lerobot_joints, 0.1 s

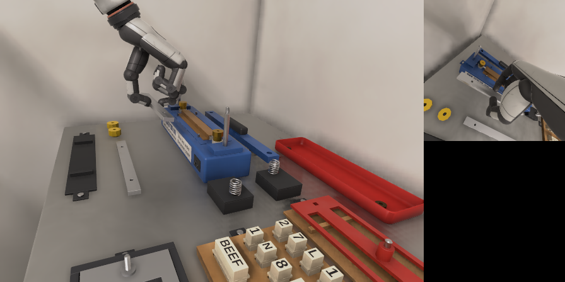R joints -16 0 99 -39 67 25, 599 109 94, -10 4 -99, 93 -34 -11, 7, tips 24 44 154, 26 81 156, 9 64 89, -14 60 80, -31 60 72. Torso joints 326. Base. Camera 270 -430 266, 64 67 -38, 73 -68 5
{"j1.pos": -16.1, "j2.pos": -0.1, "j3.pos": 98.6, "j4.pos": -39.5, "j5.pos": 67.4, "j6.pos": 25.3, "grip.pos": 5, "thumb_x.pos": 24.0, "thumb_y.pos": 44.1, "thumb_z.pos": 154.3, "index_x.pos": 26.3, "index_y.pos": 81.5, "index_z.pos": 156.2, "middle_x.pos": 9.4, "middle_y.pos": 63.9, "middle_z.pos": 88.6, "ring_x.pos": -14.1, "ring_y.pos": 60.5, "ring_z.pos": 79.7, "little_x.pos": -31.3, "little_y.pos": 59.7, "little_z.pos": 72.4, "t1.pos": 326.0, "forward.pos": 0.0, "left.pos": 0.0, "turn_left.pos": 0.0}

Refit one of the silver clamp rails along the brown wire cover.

{"j1.pos": -9.9, "j2.pos": 4.9, "j3.pos": 91.4, "j4.pos": -35.2, "j5.pos": 70.1, "j6.pos": 15.8, "grip.pos": 0, "thumb_x.pos": 25.2, "thumb_y.pos": 55.1, "thumb_z.pos": 150.0, "index_x.pos": 28.1, "index_y.pos": 70.5, "index_z.pos": 150.2, "middle_x.pos": 9.5, "middle_y.pos": 64.0, "middle_z.pos": 88.5, "ring_x.pos": -14.3, "ring_y.pos": 60.8, "ring_z.pos": 79.6, "little_x.pos": -30.8, "little_y.pos": 59.7, "little_z.pos": 72.3, "t1.pos": 326.0, "forward.pos": 0.0, "left.pos": 0.0, "turn_left.pos": 0.0}
